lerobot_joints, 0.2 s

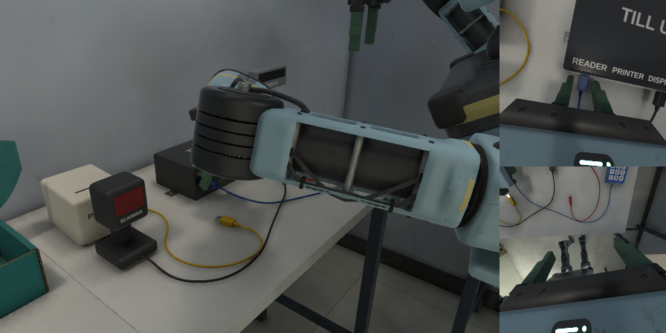R joints 162 41 -89 104 -51 108 -109, 391 -183 333, 0 0 -100, 0 -100 0, 110. L joints 129 18 -104 86 77 -67 63, 631 45 47, 42 -7 -91, -17 -98 -1, 34. Torso joints 365. Camera 168 697 443, 45 -79 -41, -87 -49 0
{"right_j1.pos": 162.0, "right_j2.pos": 40.5, "right_j3.pos": -89.0, "right_j4.pos": 104.3, "right_j5.pos": -50.7, "right_j6.pos": 107.9, "right_j7.pos": -109.4, "right_grip.pos": 100, "left_j1.pos": 128.8, "left_j2.pos": 17.6, "left_j3.pos": -104.3, "left_j4.pos": 85.9, "left_j5.pos": 76.5, "left_j6.pos": -66.6, "left_j7.pos": 63.1, "left_grip.pos": 31, "t1.pos": 365.3}

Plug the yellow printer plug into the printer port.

{"right_j1.pos": 162.0, "right_j2.pos": 40.5, "right_j3.pos": -89.0, "right_j4.pos": 104.4, "right_j5.pos": -50.7, "right_j6.pos": 107.9, "right_j7.pos": -109.4, "right_grip.pos": 100, "left_j1.pos": 129.4, "left_j2.pos": 17.9, "left_j3.pos": -103.9, "left_j4.pos": 86.6, "left_j5.pos": 76.9, "left_j6.pos": -67.2, "left_j7.pos": 63.2, "left_grip.pos": 31, "t1.pos": 365.3}
